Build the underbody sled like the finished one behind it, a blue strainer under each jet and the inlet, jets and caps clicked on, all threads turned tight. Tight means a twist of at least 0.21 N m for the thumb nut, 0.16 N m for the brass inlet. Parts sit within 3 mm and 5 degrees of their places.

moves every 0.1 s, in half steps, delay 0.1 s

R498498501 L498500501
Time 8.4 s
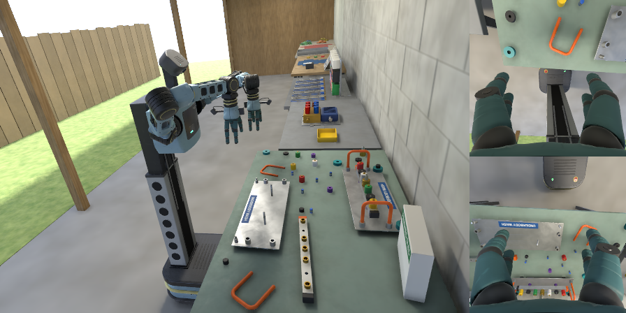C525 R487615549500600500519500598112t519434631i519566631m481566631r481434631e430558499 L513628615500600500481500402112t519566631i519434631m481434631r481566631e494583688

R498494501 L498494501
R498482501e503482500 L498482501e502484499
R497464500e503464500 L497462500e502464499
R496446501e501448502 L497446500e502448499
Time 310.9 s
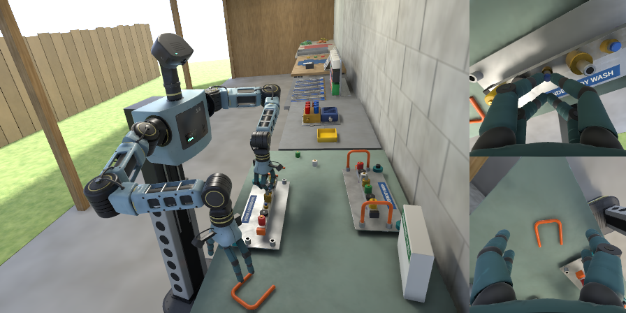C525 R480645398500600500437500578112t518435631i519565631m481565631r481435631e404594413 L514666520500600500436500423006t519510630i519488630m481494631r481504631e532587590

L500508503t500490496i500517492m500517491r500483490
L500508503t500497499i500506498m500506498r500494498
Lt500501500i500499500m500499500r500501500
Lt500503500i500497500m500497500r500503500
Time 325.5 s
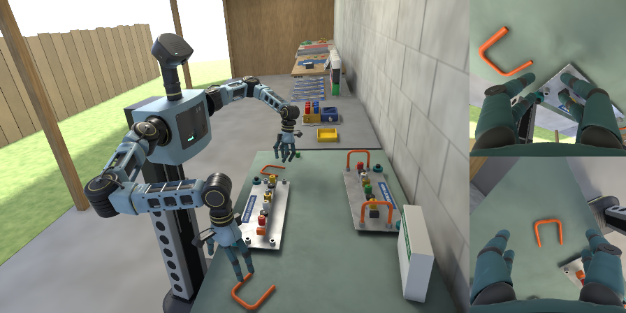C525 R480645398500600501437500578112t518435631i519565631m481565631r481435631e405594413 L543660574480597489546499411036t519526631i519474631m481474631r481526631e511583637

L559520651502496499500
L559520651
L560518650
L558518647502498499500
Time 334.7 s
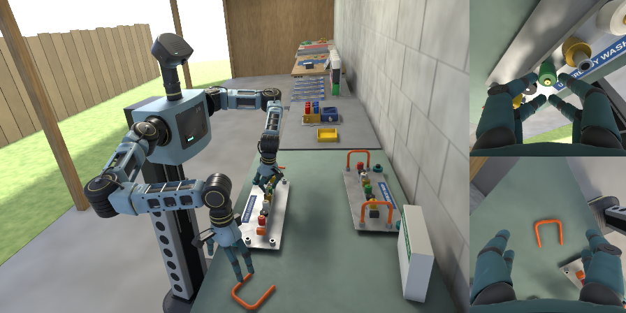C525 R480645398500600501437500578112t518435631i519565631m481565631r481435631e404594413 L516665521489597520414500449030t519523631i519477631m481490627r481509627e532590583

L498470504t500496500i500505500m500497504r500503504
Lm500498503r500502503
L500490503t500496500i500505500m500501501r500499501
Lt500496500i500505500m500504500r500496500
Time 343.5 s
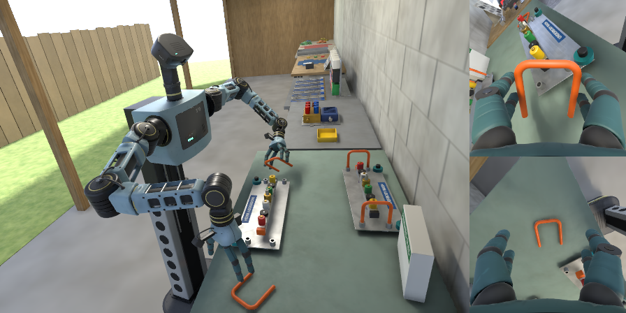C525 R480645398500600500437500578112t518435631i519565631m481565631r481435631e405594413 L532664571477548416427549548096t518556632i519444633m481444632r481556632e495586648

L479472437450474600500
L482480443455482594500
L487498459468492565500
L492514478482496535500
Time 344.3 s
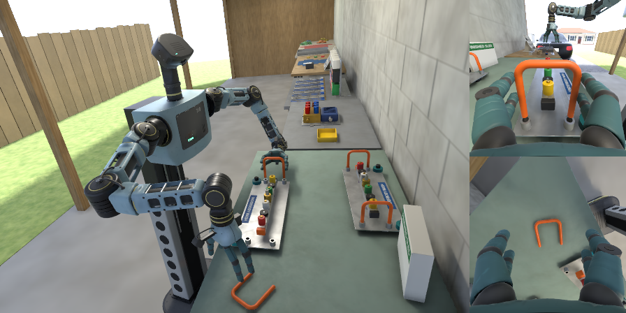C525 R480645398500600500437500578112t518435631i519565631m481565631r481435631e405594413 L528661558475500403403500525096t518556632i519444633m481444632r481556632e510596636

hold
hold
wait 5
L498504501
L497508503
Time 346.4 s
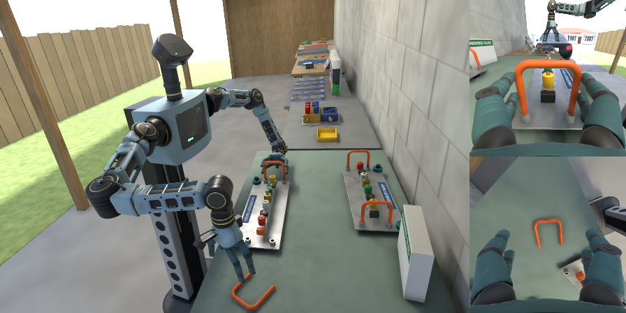C525 R481648399500600501436500577112t518435631i519565631m481565631r481435631e405595414 L529666558475500403403500525096t518556632i519444633m481444632r481556632e512599633

R530598530500488500500 L498512501498500501500t500497501i500504501m500505501r500495501
R531604532499486498500 Lt500501500i500499500m500499500r500501500
R528594528499488498500 Lt500503500i500497500m500497500r500503500
R523578525499490498500
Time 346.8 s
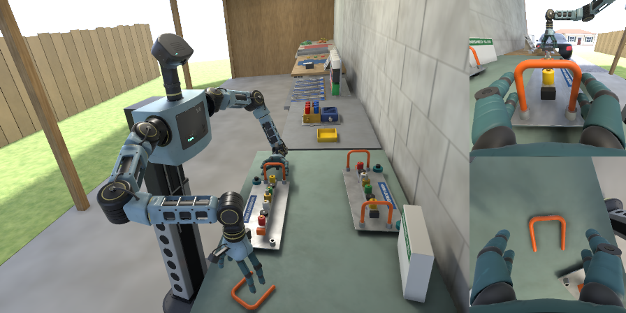C525 R486665403500600501431499572112t518435631i519565631m481564631r481435631e410601415 L529668558475499403403500525099t518558632i519442632m481442632r481558632e513601632

R515554519499492498500
R509536511 L497496500t500502500i500499500m500498500r500502500
R504520507 L497480503t500503499i500498499m500497499r500503499
R500510503 L498458507i500497499m500497499
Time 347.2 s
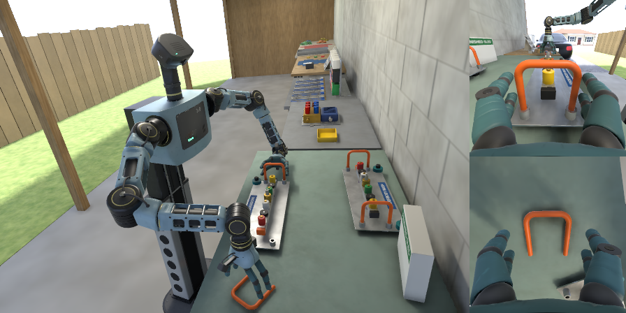C525 R489674406500600500427500569112t518435631i519565631m481564631r481435631e414606416 L529668558475499403403500525105t518561632i519440632m481440632r481561632e513601632

R498504501 L506424529t500502499r500502499
L512400552m500498500
L516394567r500501500
L513404567499502498500
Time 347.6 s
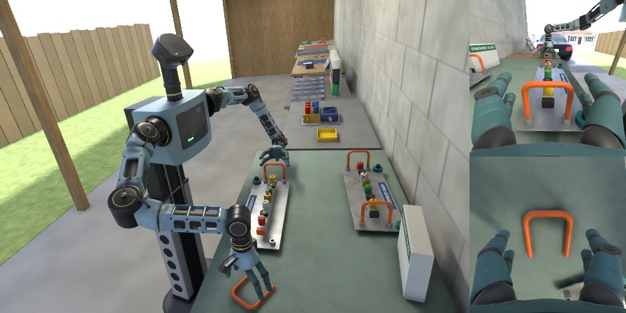C525 R489675406500600500427500569112t518435631i519565631m481564631r481435631e414606416 L530655564475500403403500525109t518563631i519438632m481437631r481563631e508594639

L510428554i500499500
L506450536
L504474520
L501488507
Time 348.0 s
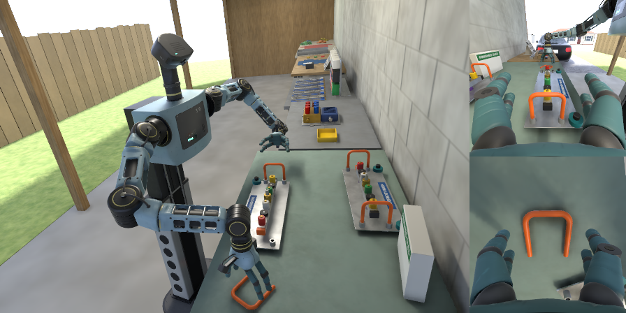C525 R489675406500600500427500569112t518435631i519565631m481564631r481435631e414606416 L532644572475500403403500525110t518563631i519437631m481436631r481563631e498588646

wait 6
R497500500
hold
hold
R497498500
hold
hold
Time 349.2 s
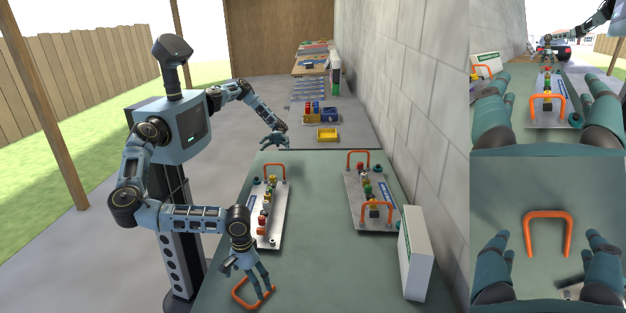C525 R489675406500600500427500569112t518435631i519565631m481564631r481435631e414606416 L532643573474499403403500526110t518563631i519436631m481436631r481563631e498588647

R497514500
R497530500
R497546500
R498552501498500501500
R498546501
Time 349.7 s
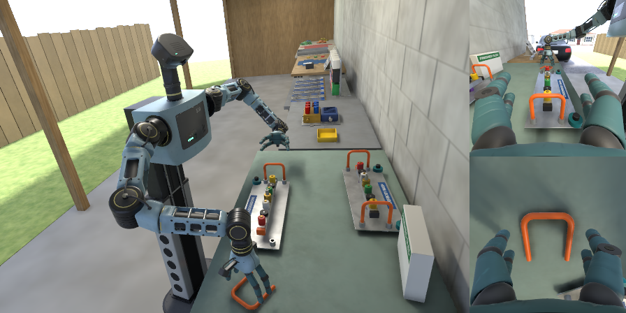C525 R489679406500600500427500569112t518435631i519565631m481564631r481435631e415608417 L532643573474499403403500526110t518563631i519436631m481436631r481563631e498588647

R498536501t500505500i500494500m500494500r500506500
R498520501t500511500i500488500m500489500r500512500
Rt500508500i500494501m500494501r500506501
Rt500503500i500493501m500493501r500507501
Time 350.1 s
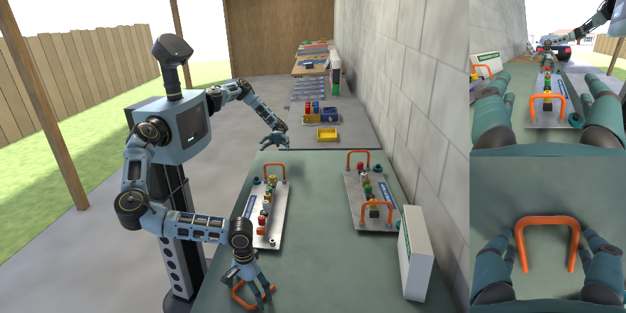C525 R489686406499600500428500569102t518441632i519559631m481559631r481441631e416610418 L532643573474499403403500526110t518563631i519436631m481436631r481563631e498588647

R497500500t500507502i500486503m500486503r500514503
Rt500513502i500477502m500477502r500522502
Ri500479502
Rm500479502
hold
Rr500521502
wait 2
R498486501502500499500
R500470503504508499500
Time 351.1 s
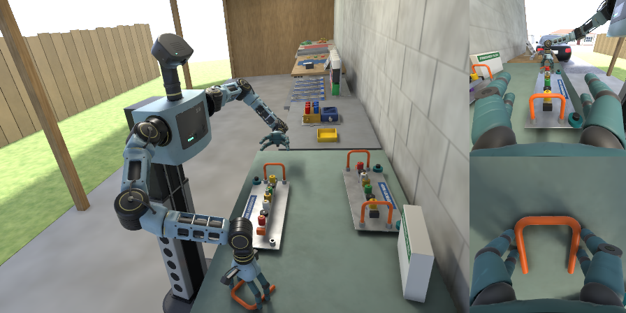C525 R489686406500600500427500569095t518444632i519556632m481556632r481444632e416610418 L532643573474499403403500526110t518563631i519436631m481436631r481563631e498588647

R504452517519532498500
R507446533536560497500
R511450548551582499500
R512460552559592506500
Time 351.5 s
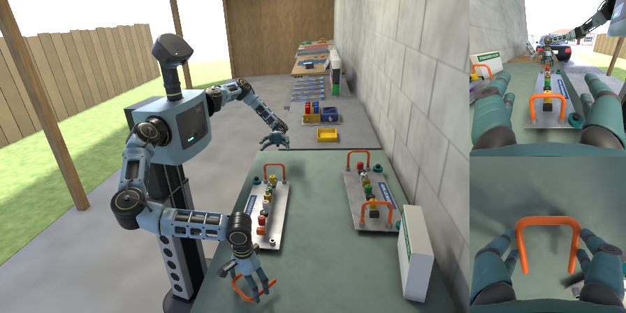C525 R490679410503599512444491582095t518444632i519556632m481556632r481444632e415609417 L532643573474499403403500526110t518563631i519436631m481436631r481563631e498588647

R514466555563594513500
R514468555566592521500
R513468557570590528500
R513468557572586537500
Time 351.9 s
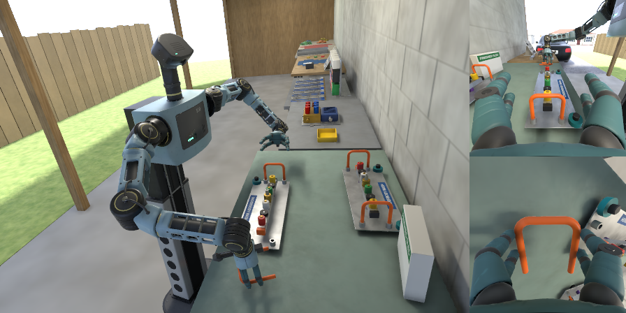C525 R493673420511589544496456590095t518444632i519556632m481556632r481444632e414610418 L532643573474499403403500526110t518563631i519436631m481436631r481563631e498588647

R513470557572580544500
R514470558575574550500
R514470558575566557500
R514472558576560562500
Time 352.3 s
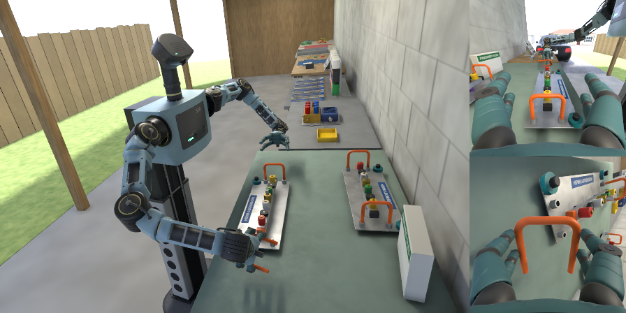C525 R496667431518567572548431553095t518444632i519556632m481556632r481444632e416613419 L532643573474499403403500526110t518563631i519436631m481436631r481563631e498588647

R514472558577552566500
R514472558578546570500
R512472560579538575500
R512474560579530578500
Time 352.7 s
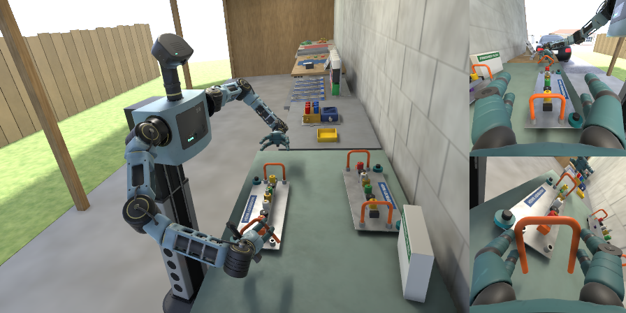C525 R499662441523537590584445501095t518444632i519556632m481556632r481444632e419618422 L532643573474499403403500526110t518563631i519436631m481436631r481563631e498588647

R513480557575520576500
R510488551570512570500
R506504536549506548500
R501516520526502525500
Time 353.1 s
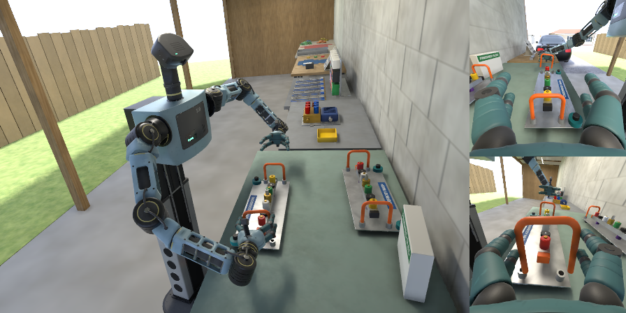C525 R501658451525505597597492476095t518444632i519556632m481556632r481444632e424623427 L532643573474499403403500526110t518563631i519436631m481436631r481563631e498588647

R498520507
R498516501
R497510500
hold
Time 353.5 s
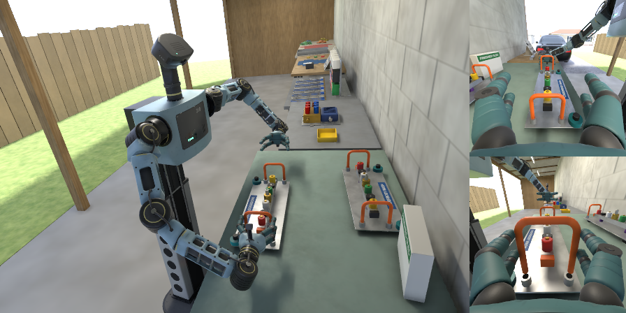C525 R502661452525500597597500475095t518444632i519556632m481556632r481444632e427626430 L532643573474499403403500526110t518563631i519436631m481436631r481563631e498588647

R497502500
hold
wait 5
R496502501
R494508499502498499500
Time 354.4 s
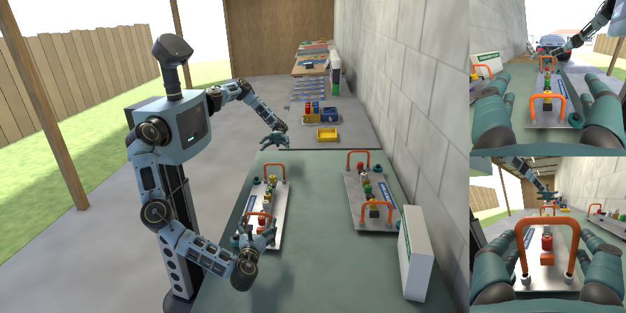C525 R502662452525501597597500475095t518444632i519556632m481556632r481444632e427626430 L532643573474499403403500526110t518563631i519436631m481436631r481563631e498588647

R494512499
R496512498
R497512500
R497510500
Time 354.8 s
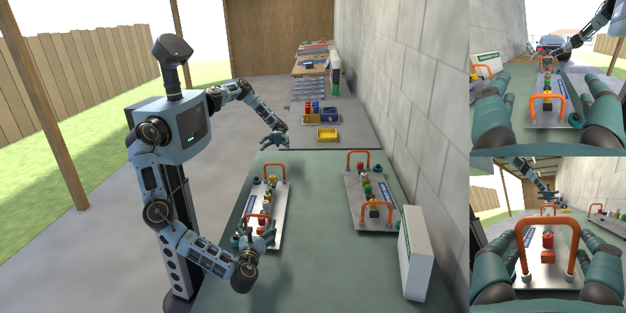C525 R501663452524500597597500476095t518444632i519556632m481556632r481444632e429627431 L532643573474499403403500526110t518563631i519436631m481436631r481563631e498588647

hold
R497502500
hold
hold
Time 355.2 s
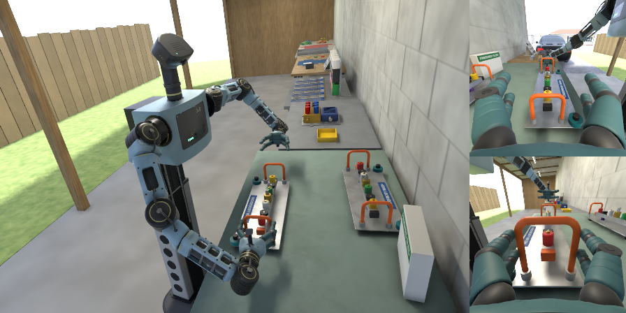C525 R501665452524500597597500476095t518444632i519556632m481556632r481444632e430627432 L532643573474499403403500526110t518563631i519436631m481436631r481563631e498588647

R497506500
R497512500
R498516501
R498516501t500509502i500485502m500485502r500516502
Rt500503501i500495501m500495501r500505501
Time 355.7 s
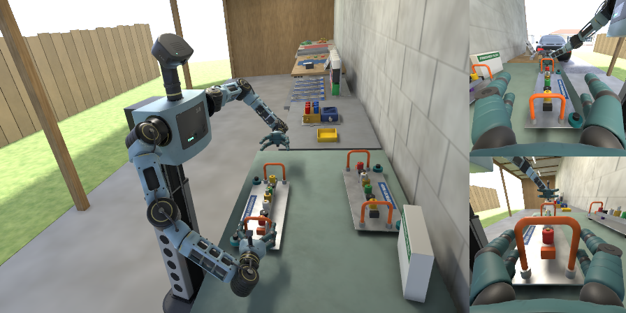C525 R501667452524500597597500476095t518444632i519556632m481556632r481444632e431627432 L532643573474499403403500526110t518563631i519436631m481436631r481563631e498588647

R497506500t500499500i500501500m500501500r500499500
Rt500497500i500503500m500503500r500497500
Rt500496500i500504500m500504500r500496500
hold
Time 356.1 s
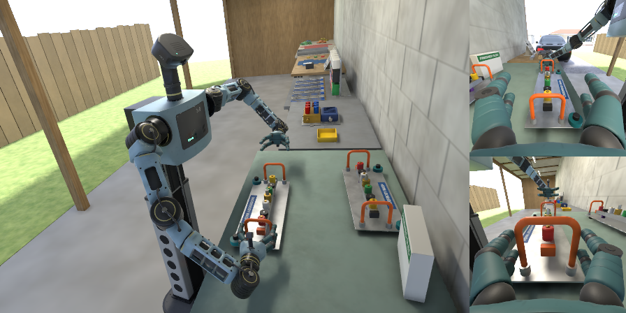C525 R501668452524500597597500476100t518442632i519558632m481558632r481442632e433628433 L532643573474499403403500526110t518563631i519436631m481436631r481563631e498588647

R497494500t500497500i500503500m500503500r500497500
R497480500i500503500m500502500r500498500
R495458494m500502500r500498500
R490426472t500499500
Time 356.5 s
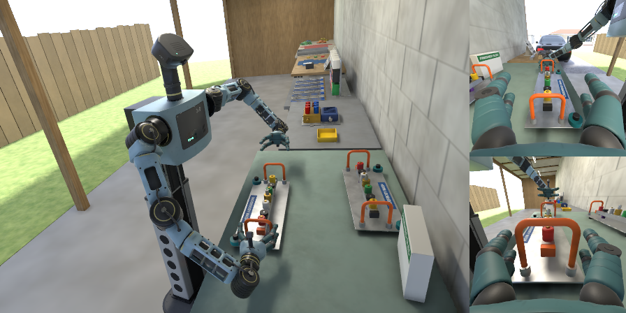C525 R501667452524500597597500476108t518438632i519562632m481562632r481438632e432628433 L532643573474499403403500526110t518563631i519436631m481436631r481563631e498588647

R484400449t500499499
R481394433i500500499m500501499
R481404433
R485428447
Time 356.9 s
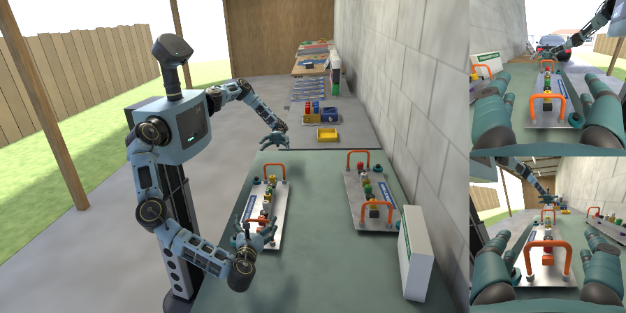C525 R499653445524500597597500476110t518437631i519563632m481563632r481437631e425622426 L532643573474499403403500526110t518563631i519436631m481436631r481563631e498588647

R489450465
R493474482
hold
hold
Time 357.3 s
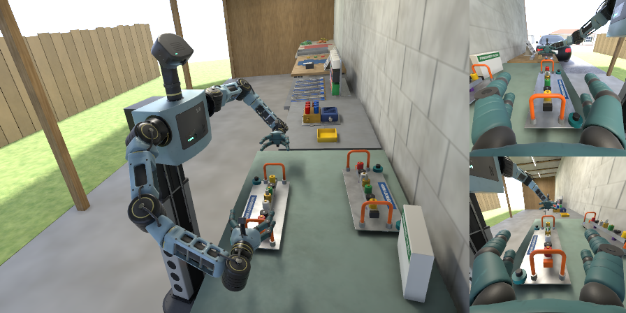C525 R498643438524500597597500476110t518436631i519563631m481564631r481437631e423618423 L532643573474499403403500526110t518563631i519436631m481436631r481563631e498588647

hold
hold
hold
hold
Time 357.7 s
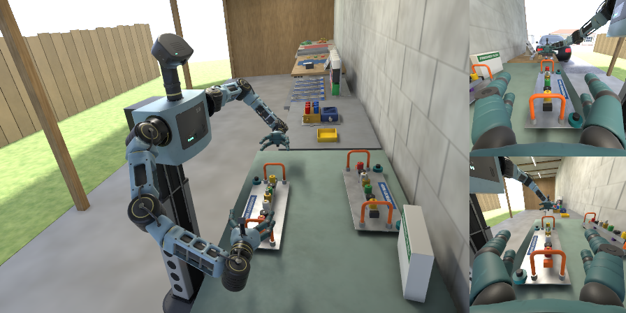C525 R497643437524500597597500476110t518436631i519563631m481564631r481437631e423618423 L532643573474499403403500526110t518563631i519436631m481436631r481563631e498588647

hold
hold
hold
hold
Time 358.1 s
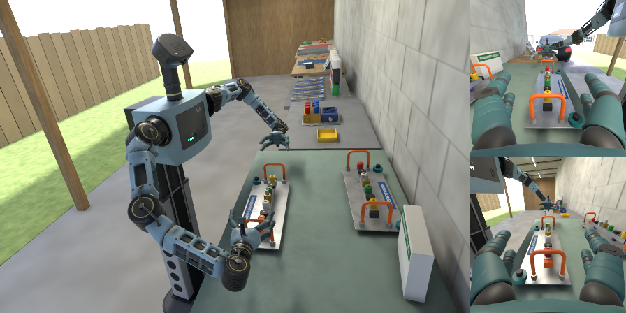C525 R497643437524500597597500476110t518436631i519563631m481564631r481437631e423618423 L532643573474499403403500526110t518563631i519436631m481436631r481563631e498588647

done
